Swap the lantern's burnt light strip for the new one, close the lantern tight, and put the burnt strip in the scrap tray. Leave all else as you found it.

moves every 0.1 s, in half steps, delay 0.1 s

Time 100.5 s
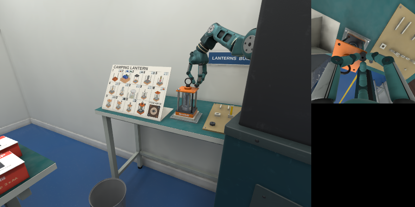C521 R555545448501600500573499431018t500483653i515509653m485508653e582502374

R498510500502548502500
R498518502500488500500
R500516500498438498500
R502512498498406500500
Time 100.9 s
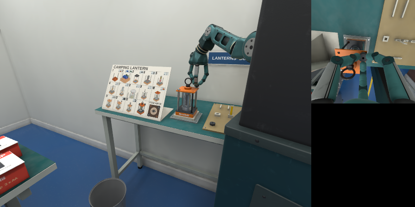C521 R554547448500600500571500429017t500483652i515509653m485508653e582502373

R502512500498390500500
R500510500498398500500
R500500500498450502500
R500492500498508502500
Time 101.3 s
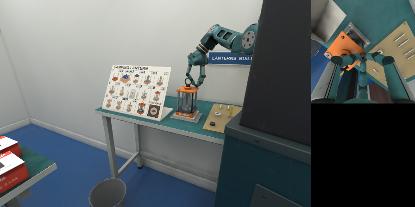C521 R554546449500600501599500483018t500483652i515509653m485509653e583497381

R500492498498560500500i499500500
R500496498500592500500
R499498496502606500500
R498500498502598500500
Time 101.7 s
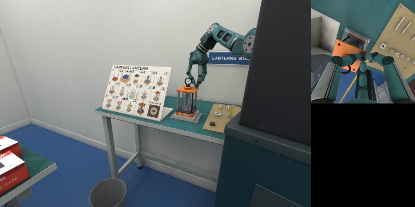C521 R555545448501600500572499431017t500483653i514508653m485508653e582502374

R498508500500548502500
R498518502500488500500
R502516500500438500500
R500514500498406500500
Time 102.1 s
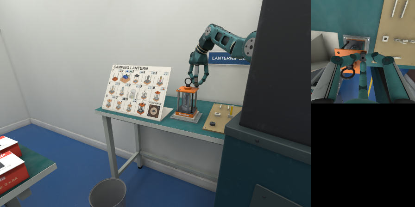C521 R554546448500600501571500429017t500483652i514508652m485508653e582502373

R500514502498390500500i501501501
R498512500498398502500t500501500
R498502500498450502500i502501501
R498492500498508502500i502501501
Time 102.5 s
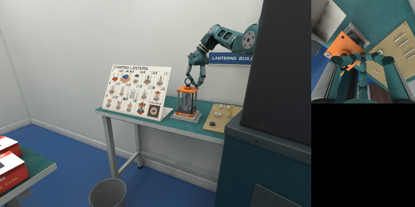C521 R554546449500600501599500483017t500483652i514508652m485509653e583497381

R500492498498560500500
R501496496500592500500
R499498496500604500500i499500500
R498500498500598502500
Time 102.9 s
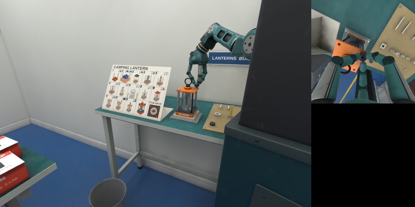C521 R555545448501600500573499431017t500484652i515509653m485508653e582502374

R498510502502548502500
R498518502502488500500
R500516500498438498500
R502514498498406498500t500499500
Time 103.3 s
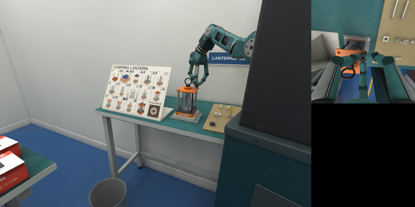C521 R554546448500600501571500430016t500484652i515508652m485508652e582502373

R502512500498392500500
R500510500498398502500
R500502500498448502500t500499501
R500492500498502502500
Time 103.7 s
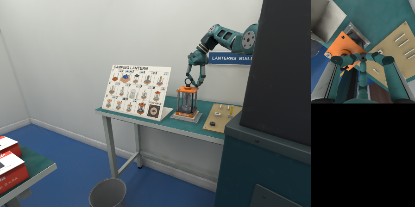C521 R554546449500600501599500483017t500484652i514508652m485509653e583497381

R498492498498516500500
hold
hold
hold
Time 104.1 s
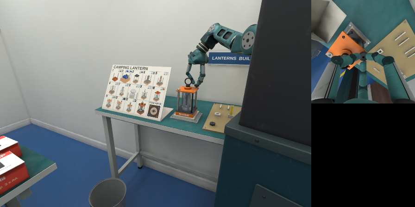C521 R554545448500600500597500476017t500483653i515508653m486508653e583498380

R502500500500544500500
R502500500500590500500
R500500498500608500500
R498500500502598500500
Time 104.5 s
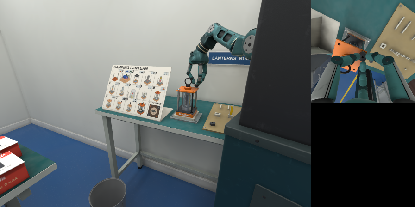C521 R555545448501600499572499431017t500483653i515508653m486508653e582502374

R496510499502546500500
R498518500500488500500
R502516500500438500500
R502514500498408500500
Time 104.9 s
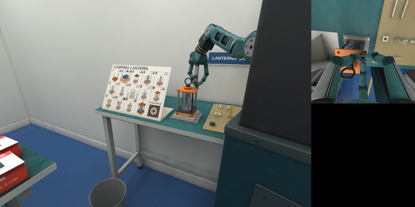C521 R554546448501600501571500430017t500483653i514508652m486508653e582502373

R500512500498394500500t500501500
R498510500498400502500
R498502500498450502500i501501501
R500494500498508502500t500501499
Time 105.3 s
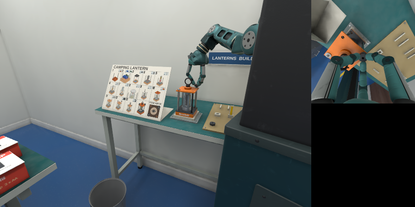C521 R554546449500600501598500482017t500483653i514508652m485509653e583497381

R500492498498560502500
R500494498500592500500
R498498498500604500500
R498500498500596500500t500499501
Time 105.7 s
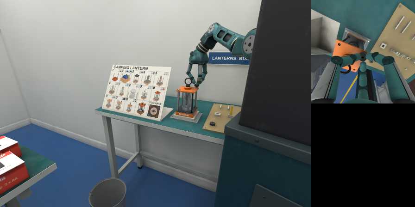C521 R554545448501600500572499431017t500484652i515509653m485508653e582502374

R498510500500546500500
R498518502502488500500
R502516500500438500500
R502512498498408500500
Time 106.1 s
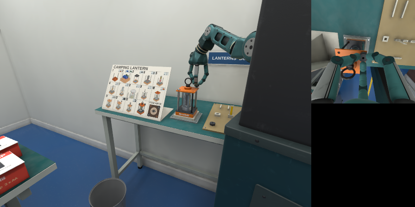C521 R554546448500600501571500430017t500483652i515509652m485508653e582502373

R502512500498394500500i499500500
R500510500498400500500
R500502500498450502500
R500492500498510502500
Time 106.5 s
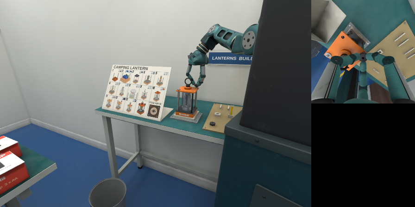C521 R554546448500600501598500482018t500483652i515509652m485509653e583497381

R500492500498560500500
R498496498500590500500t500501500
R499500496500604500500
R500500498500596502500
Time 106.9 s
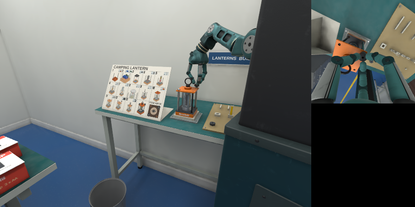C521 R554545448501600500572499431017t500483653i514508652m485508653e582502374

R498508500502546502500
R498518502502488500500
R500516500498438498500
R502512498498406500500t500499500
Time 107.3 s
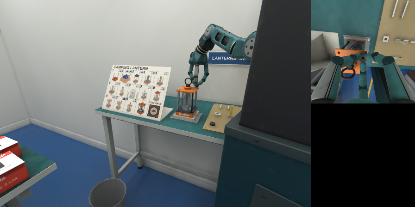C521 R554546448501600501571500429016t500484652i514508652m485508653e582502373

R500512500498394500500t500499500
R500510500498400500500t500499500i501500501
R500502500498450502500
R500492500498510502500
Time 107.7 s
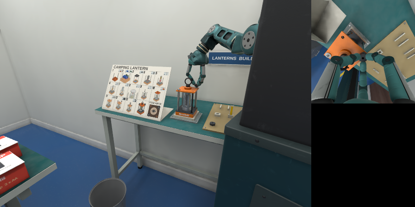C521 R554546449500600501598500482017t500483652i514508652m485509653e583497381

R500492498498560500500t500499501
R498496498500590500500
R499498496500604500500
R498500498500596502500t500501500
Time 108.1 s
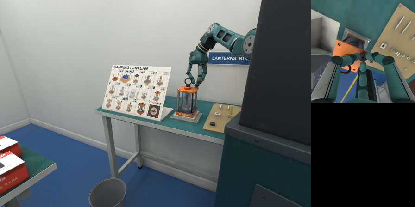C521 R554545448501600500572499431018t500482653i515509653m485508653e582502374

R498510500502546502500
R500518502502488500500
R502516500498438498500
R502514500498406498500
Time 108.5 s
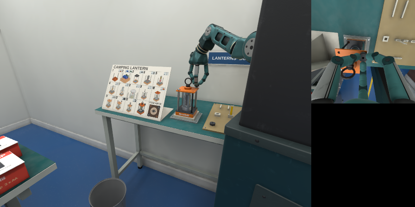C521 R554546448501600501571500430017t500483653i515508652m485508653e582502373

R500512500498394500500
R500510500498400502500
R500502500498450502500
R500494500498508502500t500499500
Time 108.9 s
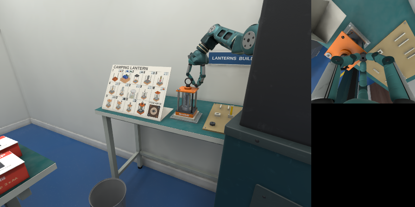C521 R554546449500600501598500482017t500484653i515509652m485509653e583497380

R500492498498560500500
R500494498498592500500
R498498498500604500500
R498502498502596500500t500501500
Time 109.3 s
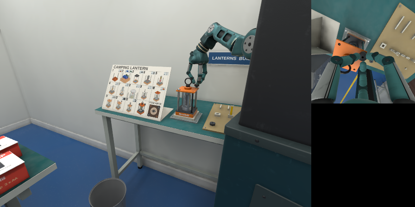C521 R555545448501600500572499431018t500483653i515509653m485508653e582502374

R498510500502546502500
R498518502500488500500
R502516500498438500500
R502512498498406500500t500499500
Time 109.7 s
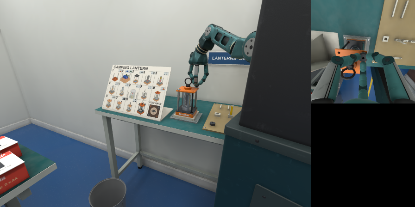C521 R554546448500600500571500429017t500484652i515509652m485508653e582502373

R502512500498394500500
R500510500498400500500
R500500500498450502500i499500500
R500492500498508502500
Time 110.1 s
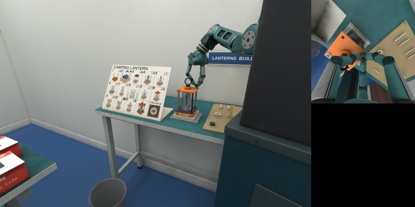C521 R554546449500600500598500482018t500483652i515509652m485509653e583497381

R500492498500560500500t500500501
R500494498500592500500
R499498496500604500500
R498500498500596500500
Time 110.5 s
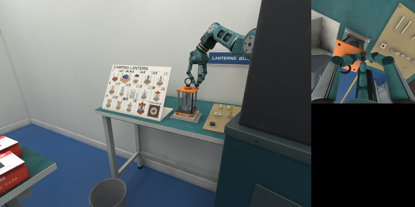C521 R555545448501600500572499431017t500483653i514508652m485508653e582502374

R498510500502546500500
R498518502502488500500
R502516500498438500500
R500514498498406500500
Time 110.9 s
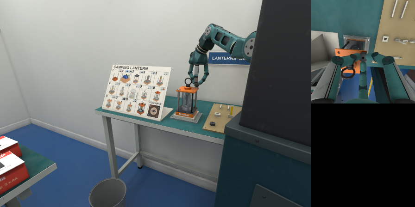C521 R554546448501600501571500429016t500483653i514508652m485508653e582502373

R500514500498392500500i501501501
R498512500498400502500t500500499
R498502500496450501500
R500492498498502502500
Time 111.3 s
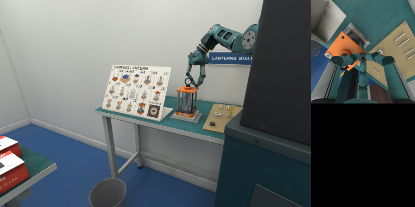C521 R554546449500600501598500482017t500483652i514508652m485509653e583497381

R500492498498516502500i501501501
hold
hold
R500500500500500500500t500500501i499500500
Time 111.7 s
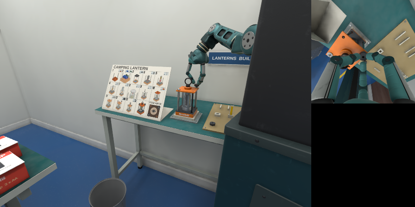C521 R554545448500600500597500475018t500483652i515509653m485508653e583498380

R500500502500506500500t500497501i502501500m497502500
R500500500500536500500t500492501i507504500m493504500
R500500498500570500500t500492500m493504500
R498500498500586500500
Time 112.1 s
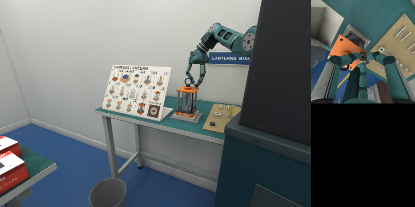C521 R554545449500600499587500451030t500476653i520511653m480511652e583500376

R498498500502584500500
R498498500502554500500
R500502500500522500500
R500510500500514500500
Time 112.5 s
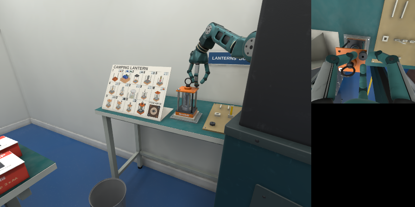C521 R554545448500600500560501420034t500474653i522513653m478513653e581503372

R500518500500520498500
R500518498500516498500
R500512498500508500500
hold
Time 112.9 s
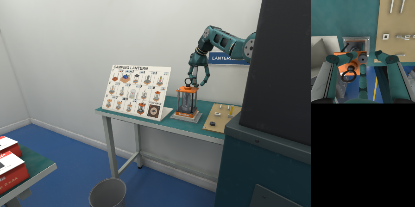C521 R554548448500600500551500414034t500474653i522513653m478513653e581503371

hold
hold
Rt500506500i494497500m505497500
Rt500512500i489494500m510494500
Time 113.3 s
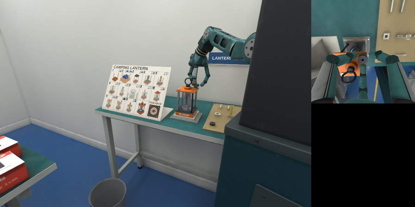C521 R554548448500600500551500414032t500476653i521512653m479512653e581503371

Rt500510500i492495500m508495500
Rt500503498i495497497m505497497
Rt500506495i490494493m508495494
Rt500510494i486492491m513493492
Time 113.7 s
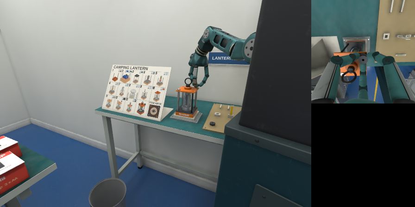C521 R554548448500600500551500414021t500481652i516509653m484509652e581503371

R500500500500476500500t500507497i491495495m507496496
R500500500498434500500i492495496
R500500500498402500500
R500500500500390500500t500508497i491494495m508495496
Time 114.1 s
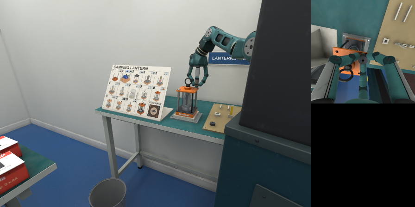C521 R554549448501600499582499442021t500481652i516509652m484509652e582501375

R500496500502414502500t500509496i489493494m510494495
R500492500500456502500t500510495i488492493m511493494
R500492500500488500500
R500492500t500506497i492495496m507495496
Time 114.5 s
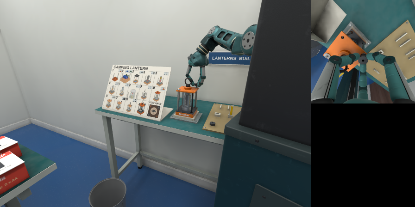C521 R554548448500600500598500479020t500482652i516509652m484509652e583497380

R500494500
Rm507495497
Ri492495496
hold
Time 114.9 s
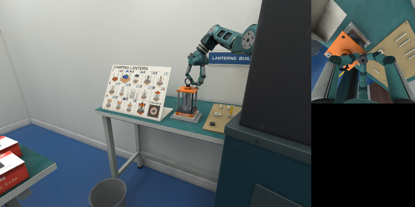C521 R554547448500600500598500478021t500481652i516509652m484509652e583497380

hold
R509488494500504500500
R523478484500508500500
R549488464500514500500
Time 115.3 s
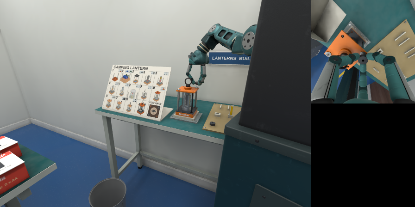C521 R556544447500600500597500475021t500481652i516509652m484509652e584499378

R568508447500516500500
R572522439500518500500i492494496m508494496
R563532442500520500500t500508497i490493495m509494495
R541554450498516500500t500507497i492494496m508494496
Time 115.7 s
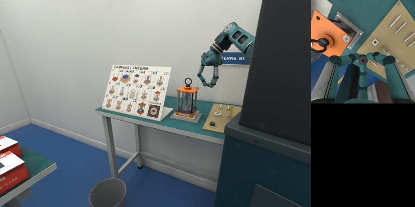C521 R570548435500600501593500463021t500481652i516509652m484509652e590507365

R519576461498514500500i493494496m507495496
R503592472500512498500i493494496m507495496
R496602477500510498500i493494496m507495496
R497604485500506500500i492494496m508494496
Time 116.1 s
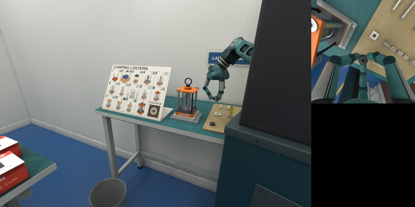C521 R572567428500600500589500454021t500481652i516509652m484509651e591511354

R497600491t500508497i490493495m509494496
R500586498t500509496i489492494m510493495
R500566500i488492494m511492494
R500540500i488492494m511492494
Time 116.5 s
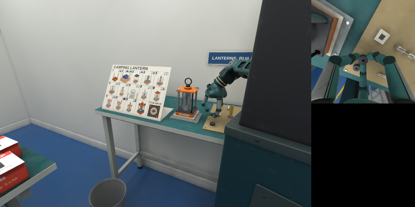C521 R572586427500600500588500453020t500481652i516509652m484509652e591511355

R500520500i489492494m511492494
R500508500t500508497i491493495m509494496
Rt500506497i493494496m506495496
Ri493494496m507495496
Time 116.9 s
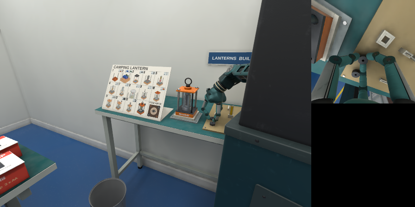C521 R572588427500600500588500453020t500481652i516509652m484509652e591511356

Ri493494496m507494496
Rt500505498i495495497m505496497
Rt500502499i498498499m502499499
R500502500t500499500i501500500m499500500
Rt500499500i501501500m499501500
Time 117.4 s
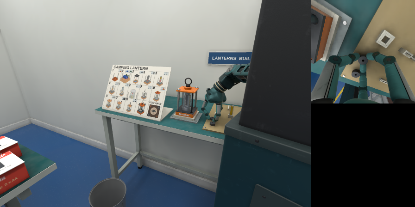C521 R572588427500600500588500453022t500480652i516509652m483510652e591511356

R500498500t500498500i502501500m499501500
R500490500t500498500i502501500m498501500
R500476500t500494500i506503500m495503500
R500456500t500490500i510505500m491505500
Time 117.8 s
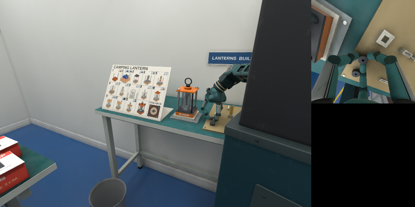C521 R572587427500600500588500453027t500478652i518511652m482511652e591511355

R498436500500502500500t500491501m492505501
R496416501500508500500
R493404503500514500500i502501501
R493400503498516500500i501501501
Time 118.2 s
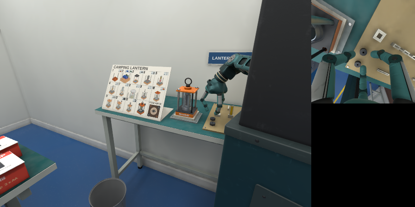C521 R572572427500600501587500450046t500468653i527516652m473515652e591512352

R493400505498516500500
R493400505500516500500
R491402505500516500500
R486408508498518500500
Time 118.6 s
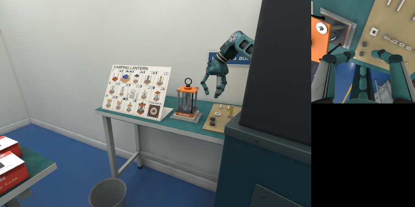C521 R570550428500600501580500440047t500468653i528516653m473516653e590511355

R478416512498518500500
R459438523500518500500
R441458534500518500500
R426478542498518500500
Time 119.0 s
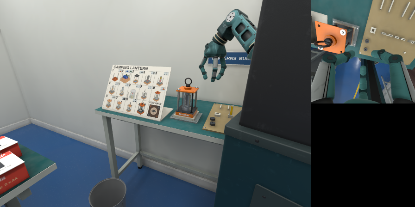C521 R564534432500600500571500429047t500468653i528516653m473516653e585507364

R419490547500518500500
R419500547502518500500
R428512542502518500500
R452542528500512500500
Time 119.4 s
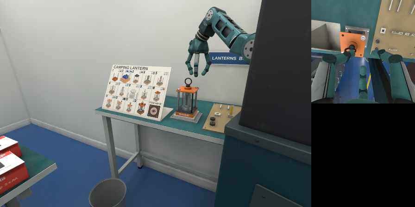C521 R546533442500600500561500420047t500468653i528516653m473516653e576502372

R477568514
R493574503
R500564498
R502542498
